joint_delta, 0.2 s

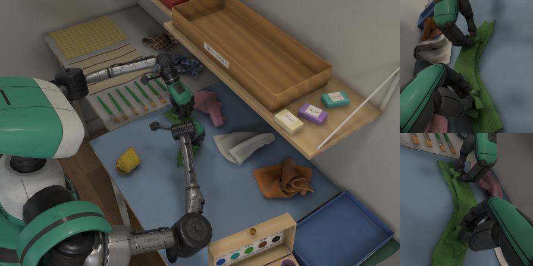R joints 77 19 -71 89 51 -64 23, 574 73 33, 2 1 -100, 74 68 2, 0, tips 16 42 122, 21 57 125, 4 55 124, -13 52 122, -28 55 109. L joints 82 38 -64 58 103 -78 -70, 629 217 31, 0 2 -100, -12 99 2, 0, tips 16 -44 122, 21 -58 124, 4 -55 124, -12 -53 122, -28 -55 110. Torso joints 171. Base. Camera 88 -674 1092, 39 54 -75, 82 -57 1

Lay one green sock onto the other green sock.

R494498508500496495496500t501507498i500494498m500499499r500501500l500499500 L500500500502500500502500t500494498i499505498m500500500r500500500l500499500 B500500500
